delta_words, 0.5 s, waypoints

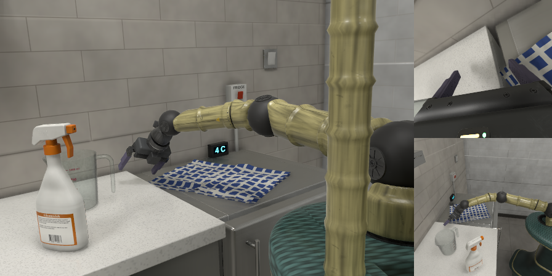R -242 337 1162, -58 71 40, 78 33 54, 110. Camera 401, -1 21 98, 100 5 0

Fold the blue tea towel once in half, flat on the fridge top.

R left 6 down 12 near 2 tipaway 0
